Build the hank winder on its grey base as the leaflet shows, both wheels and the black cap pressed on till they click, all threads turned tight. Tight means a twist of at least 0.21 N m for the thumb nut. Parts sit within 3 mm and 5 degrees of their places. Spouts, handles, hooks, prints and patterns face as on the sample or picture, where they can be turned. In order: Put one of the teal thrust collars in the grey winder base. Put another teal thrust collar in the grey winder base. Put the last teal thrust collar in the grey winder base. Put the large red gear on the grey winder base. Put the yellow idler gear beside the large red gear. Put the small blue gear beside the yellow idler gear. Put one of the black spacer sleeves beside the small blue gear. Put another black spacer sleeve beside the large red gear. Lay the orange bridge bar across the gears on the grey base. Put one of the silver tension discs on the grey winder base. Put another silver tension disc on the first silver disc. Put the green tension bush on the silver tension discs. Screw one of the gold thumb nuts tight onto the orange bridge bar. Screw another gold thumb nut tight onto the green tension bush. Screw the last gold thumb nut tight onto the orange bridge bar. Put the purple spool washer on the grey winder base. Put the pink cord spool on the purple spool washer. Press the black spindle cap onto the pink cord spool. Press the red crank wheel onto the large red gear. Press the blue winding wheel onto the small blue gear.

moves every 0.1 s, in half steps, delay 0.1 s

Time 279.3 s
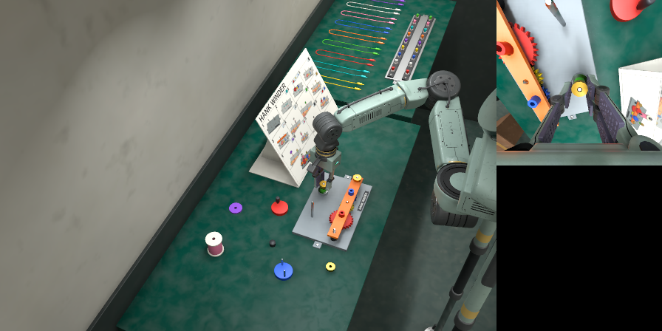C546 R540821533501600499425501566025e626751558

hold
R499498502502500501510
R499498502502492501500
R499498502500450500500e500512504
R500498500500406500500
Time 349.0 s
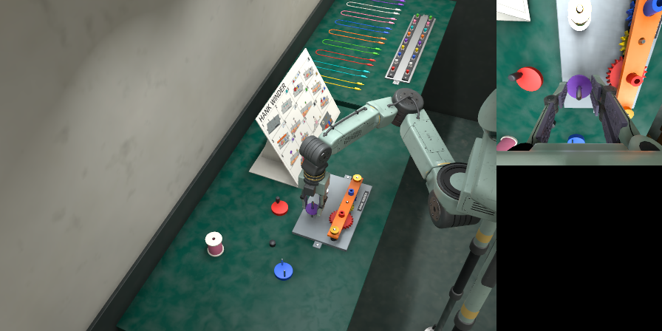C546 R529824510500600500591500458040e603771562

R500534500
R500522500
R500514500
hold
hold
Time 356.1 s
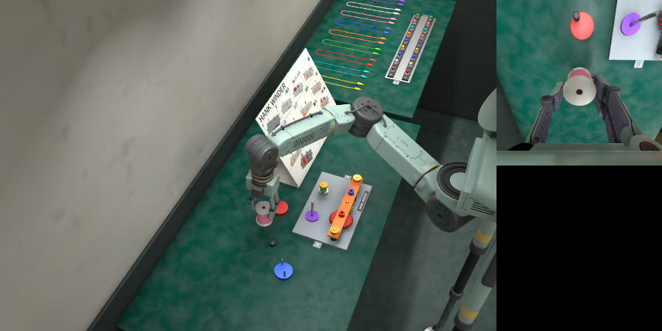C546 R496804498498600500591502458049e572759546

R608468537e590490549
R608468537e594492544
R608472537e596494539
R602478537e592498533
R573498527
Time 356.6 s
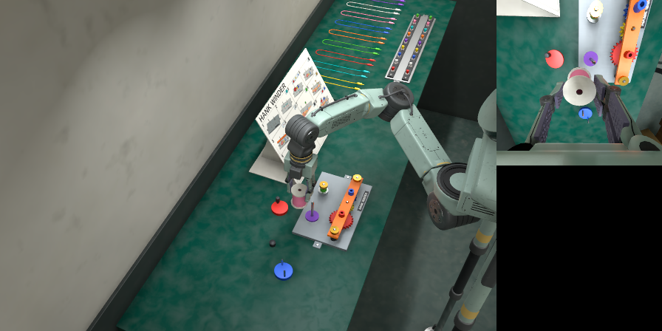C546 R523797508498600500591502458049e597757557

R542516514
R516522504
R504514502
R502506501
R500502500
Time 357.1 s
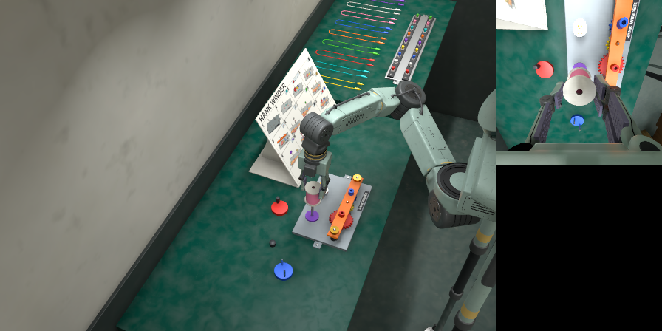C546 R529800510500600500591500458049e602760559

hold
hold
R500504500
R500506500
R500510500
R500514500
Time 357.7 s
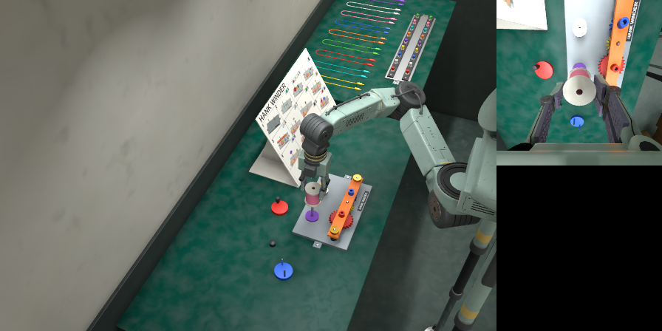C546 R529801510500600500591500458049e602761560

R500520500
R500526500
R500536500e505512504
R500544500
R500546500
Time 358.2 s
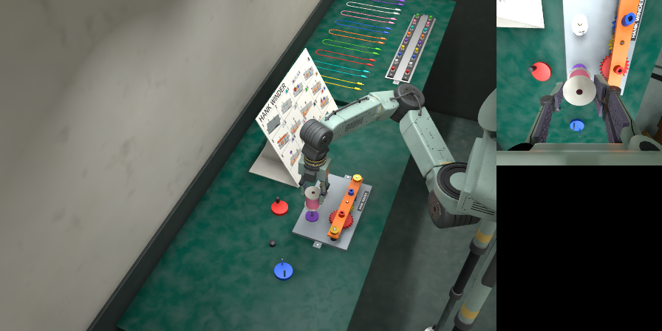C546 R529808510500600500591500458049e602764561

R500544500
R500538500
R500530500
R500520500
R500512500
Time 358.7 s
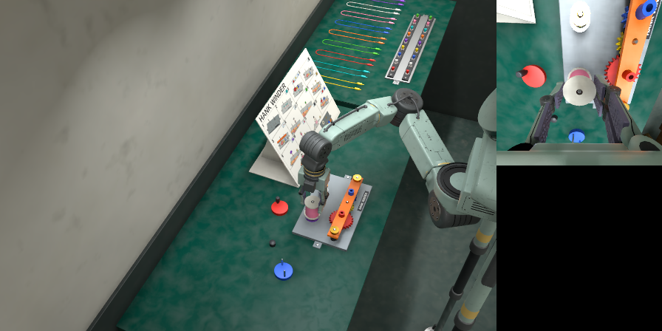C546 R529818510500600500591500458049e602770562

R500504500
R500502500
hold
hold
R500500500500500500514
hold
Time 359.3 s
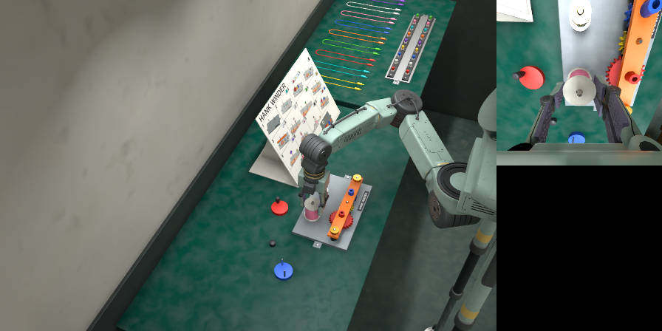C546 R529819510499600500591501458049e602770562

hold
hold
hold
hold
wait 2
R500480500e503486499
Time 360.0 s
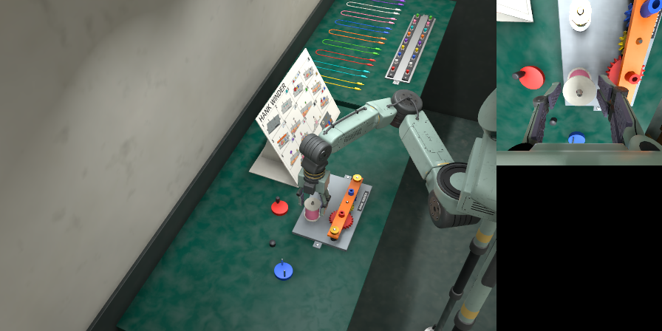C546 R529819510499600500591501458063e602770562

R497460497e496474494
R478446484e473464486
R457448469500500500475
R432468451
R417492441
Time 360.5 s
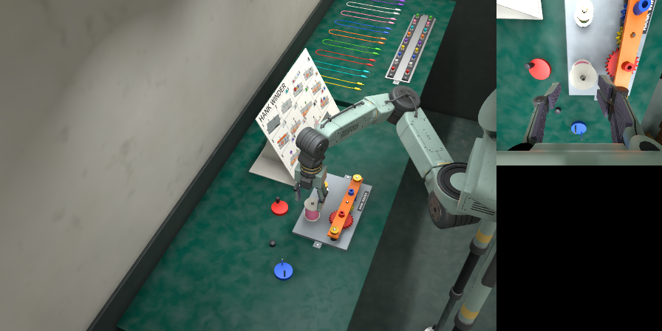C546 R523809505499600500591501458061e592763557

R409516433e397492452
R412532436e406502451
R417548439e414516452
R427560447e428528459
R452564464e455530474
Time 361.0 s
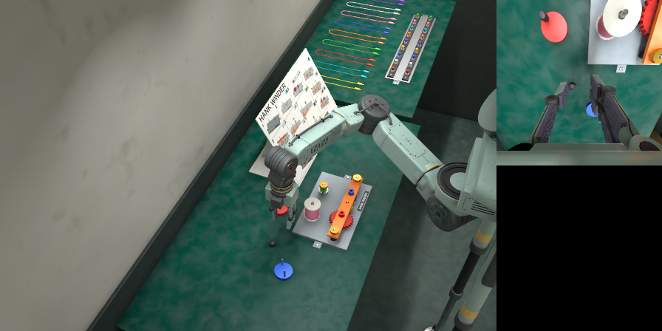C546 R499817488500600500591500458038e568765545

R479556487e482528492
R494538498e496516500
R500520500e501508503
R500508500e501508503
Re503506503
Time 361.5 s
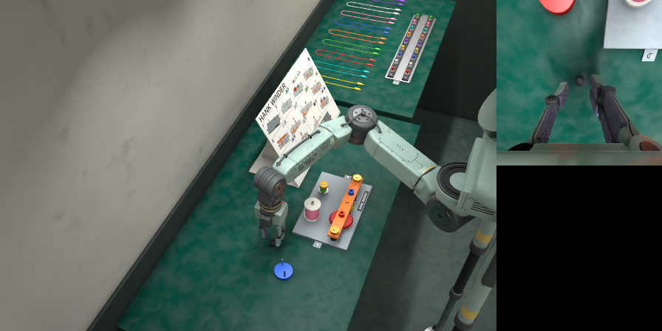C546 R496826486500600500591501458038e565769544

hold
hold
R500518500
R500536500499500497489
R500536500
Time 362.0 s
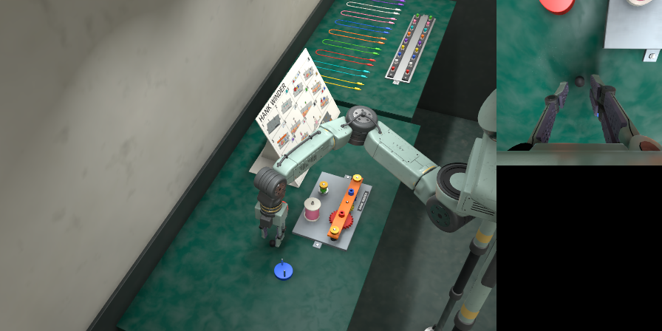C546 R496830486500600500591500458037e565772544

R499524502500500500500
hold
R500504500
hold
R500500500500500500473
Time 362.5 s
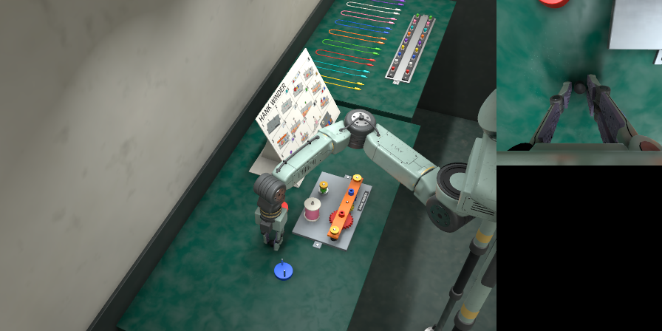C546 R496833486500600500591500458027e565773544

hold
hold
hold
hold
hold
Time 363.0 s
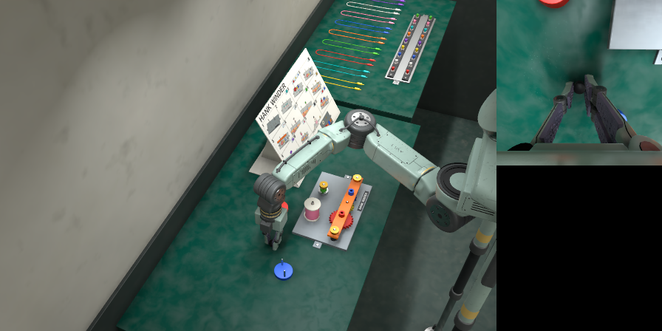C546 R496833486500600500591500458018e565773544

hold
hold
hold
hold
R502482501
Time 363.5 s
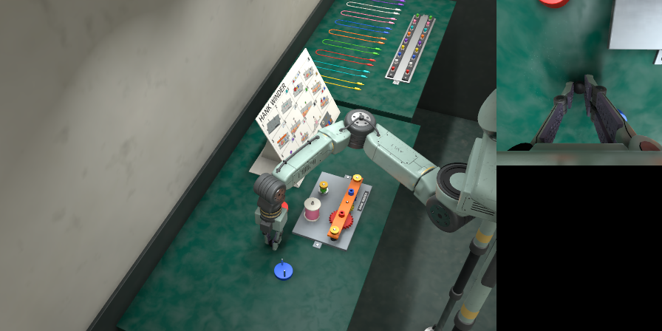C546 R496833486500600500591500458018e565773544

R506462502e506474501
R522444516
R539438530
R560434543
R571436552e576472541
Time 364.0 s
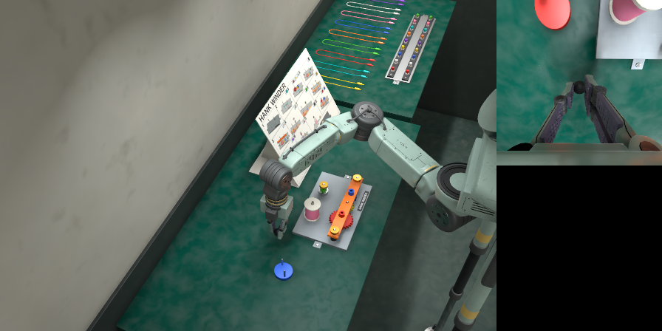C546 R503819491499600500591500458018e573767549

R580440558e587472541
R582448559e590480538
R584454562e595488536
R582462559e593494531
R558488542e569500521
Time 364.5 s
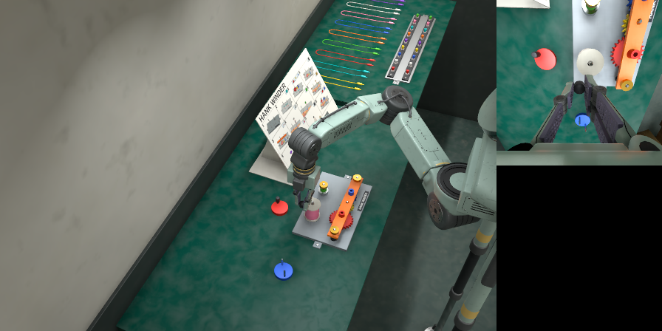C546 R525806507499600500591501458018e597762559

R533514525
R511522509
R503518503500500500500
R500508500
hold
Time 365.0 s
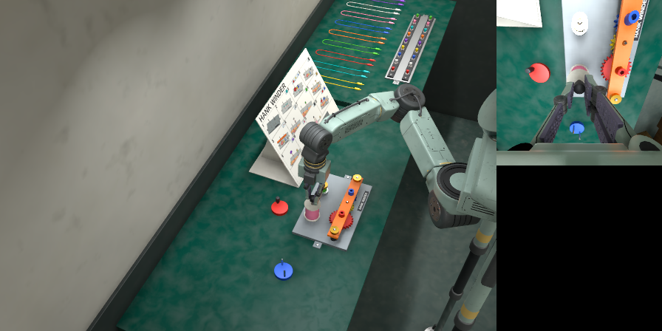C546 R529809510500600500591500458018e602764560

hold
R500502500
R500504500
R500508500
R500510500
R500512500
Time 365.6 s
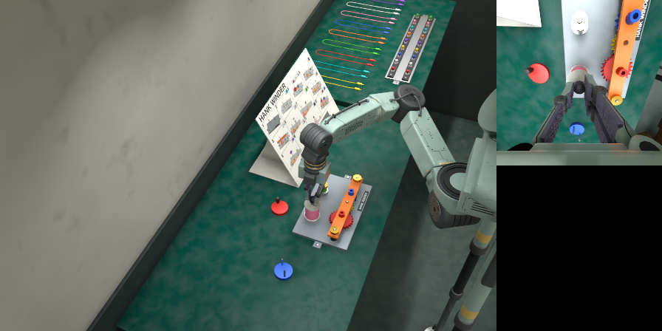C546 R529810510500600500591500457018e602765561

R500512500
R500508500
hold
hold
R500506500
R500512500
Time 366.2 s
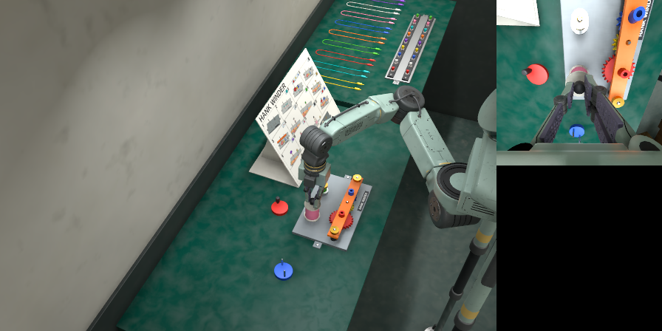C546 R529812510500600500591500457018e603766561

R500514500
R500518500
R500520500
R500522500
hold
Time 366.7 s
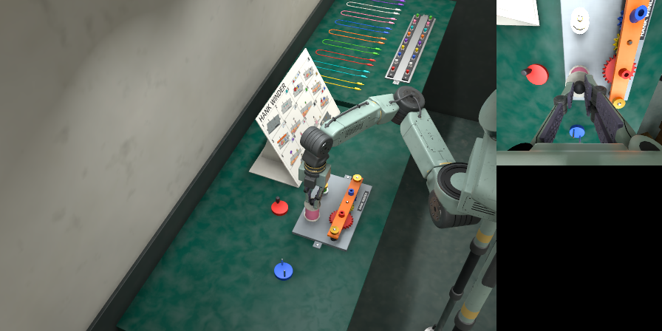C546 R529813510499600500590501457018e603767561

hold
R500512500
R500504500499500497513
R500502500
R500500500500500500500
hold
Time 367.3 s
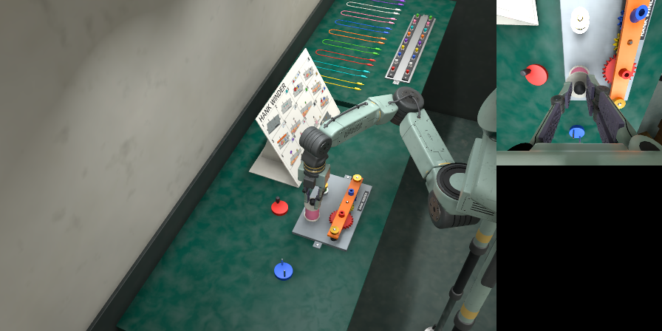C546 R529813510500600499591500457031e602767561

hold
hold
R500484500
R495466502500498500500e498478495
R471460512500480500500e480480491
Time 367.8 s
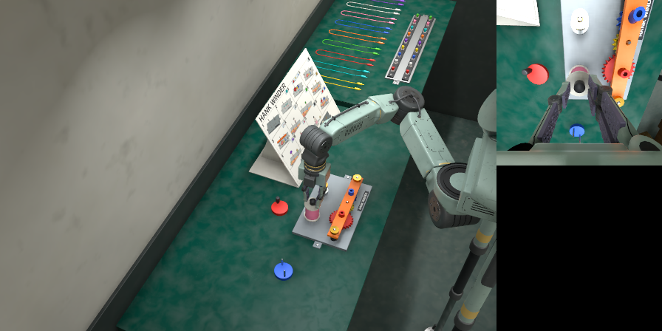C546 R529810510499600499591500458031e602765561

R444466524500460500540e464480487
R420488533500440500540e448496484
R412514538502432501540e439518485
R413540537502428501540e438536487
R421556532502428501500e446542488
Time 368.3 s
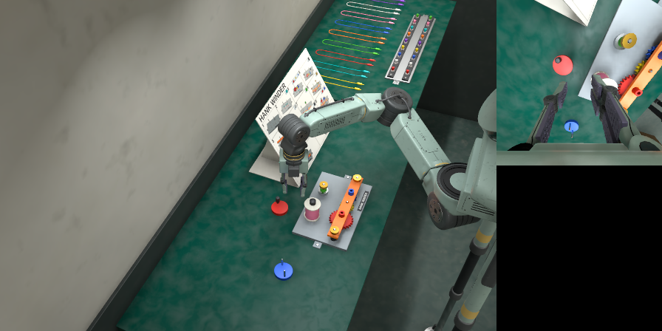C546 R510809518500600499600500508049e589766557

R452560521502448501500e470536494
R478554510502468501500e489530500
R497536503501486503500
R501520498
hold
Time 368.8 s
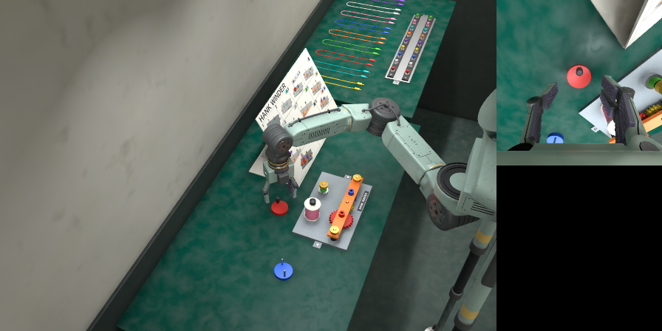C546 R503820521500600500594500534074e585773557

R500502500
hold
hold
R500516500
R500534500
R500554500
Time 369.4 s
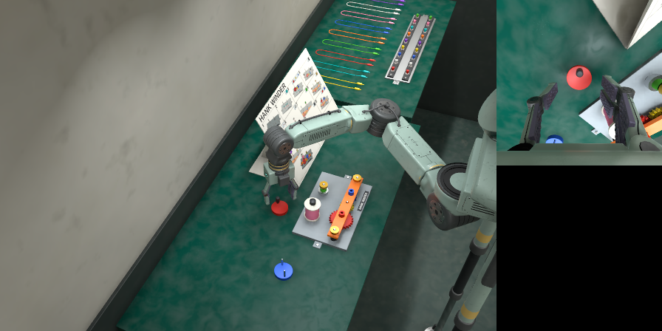C546 R503823521500600500594500534074e585775557

R497562501500500500489e501526503
R500548500
R500528500
hold
hold
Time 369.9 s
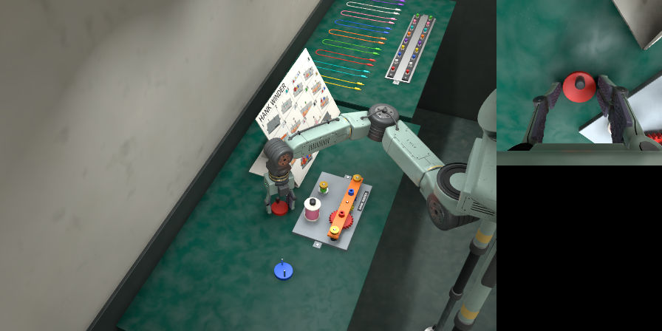C546 R503833521500600500594500534063e586780557

hold
R500500500500500500460
R500500500500500500460
R500500500500500500460
R500500500500500500460
R500500500500500500490
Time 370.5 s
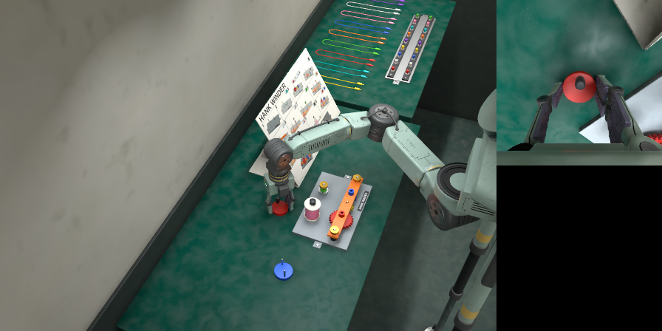C546 R503833521500600500594500534055e586780557

R500500500500500500490
R500500500500500500490
hold
hold
hold
